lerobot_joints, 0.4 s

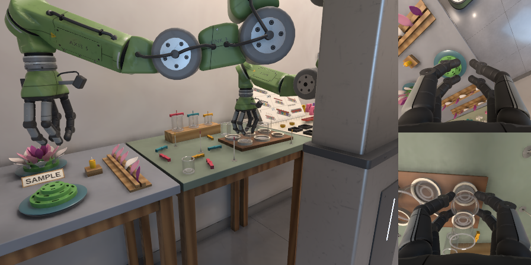R joints 1 -29 64 69 132 131 42, 429 -204 876, 0 0 -100, 1 100 0, 34, tips 19 -24 146, 18 26 146, -18 26 146, -18 -24 146. L joints 53 -25 94 43 120 147 30, 319 514 1006, 0 0 -100, -80 60 0, 16, tips 18 16 146, 18 -16 146, -18 -16 146, -18 16 146. Torso joints 767. Base. Camera -314 540 1149, 80 -54 -26, -56 -82 -4
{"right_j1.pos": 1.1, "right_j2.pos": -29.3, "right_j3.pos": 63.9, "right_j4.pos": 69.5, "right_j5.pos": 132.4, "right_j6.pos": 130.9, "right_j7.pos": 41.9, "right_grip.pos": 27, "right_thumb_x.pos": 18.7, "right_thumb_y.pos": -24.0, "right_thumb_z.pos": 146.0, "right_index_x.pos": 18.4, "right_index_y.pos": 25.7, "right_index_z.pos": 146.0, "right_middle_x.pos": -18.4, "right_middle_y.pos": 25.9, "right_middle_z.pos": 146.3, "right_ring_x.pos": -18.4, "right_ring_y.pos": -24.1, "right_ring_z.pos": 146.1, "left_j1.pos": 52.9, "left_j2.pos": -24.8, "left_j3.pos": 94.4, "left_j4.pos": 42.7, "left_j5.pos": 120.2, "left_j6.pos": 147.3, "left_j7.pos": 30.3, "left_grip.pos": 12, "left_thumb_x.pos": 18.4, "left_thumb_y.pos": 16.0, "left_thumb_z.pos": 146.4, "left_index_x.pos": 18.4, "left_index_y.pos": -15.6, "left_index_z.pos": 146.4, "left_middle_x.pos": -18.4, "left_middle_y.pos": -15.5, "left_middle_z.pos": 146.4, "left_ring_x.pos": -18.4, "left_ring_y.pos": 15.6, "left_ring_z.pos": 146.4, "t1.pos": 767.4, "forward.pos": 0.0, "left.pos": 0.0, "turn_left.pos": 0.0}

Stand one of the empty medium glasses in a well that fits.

{"right_j1.pos": 1.0, "right_j2.pos": -29.0, "right_j3.pos": 63.0, "right_j4.pos": 69.6, "right_j5.pos": 133.0, "right_j6.pos": 129.9, "right_j7.pos": 42.6, "right_grip.pos": 22, "right_thumb_x.pos": 18.7, "right_thumb_y.pos": -23.1, "right_thumb_z.pos": 145.6, "right_index_x.pos": 18.4, "right_index_y.pos": 24.3, "right_index_z.pos": 145.5, "right_middle_x.pos": -18.4, "right_middle_y.pos": 24.4, "right_middle_z.pos": 145.8, "right_ring_x.pos": -18.4, "right_ring_y.pos": -22.6, "right_ring_z.pos": 145.6, "left_j1.pos": 52.9, "left_j2.pos": -24.8, "left_j3.pos": 94.4, "left_j4.pos": 42.7, "left_j5.pos": 120.2, "left_j6.pos": 147.3, "left_j7.pos": 30.4, "left_grip.pos": 13, "left_thumb_x.pos": 18.4, "left_thumb_y.pos": 15.9, "left_thumb_z.pos": 146.4, "left_index_x.pos": 18.4, "left_index_y.pos": -16.4, "left_index_z.pos": 146.1, "left_middle_x.pos": -18.4, "left_middle_y.pos": -16.4, "left_middle_z.pos": 146.1, "left_ring_x.pos": -18.4, "left_ring_y.pos": 16.4, "left_ring_z.pos": 146.1, "t1.pos": 767.4, "forward.pos": 0.1, "left.pos": 0.1, "turn_left.pos": 0.0}
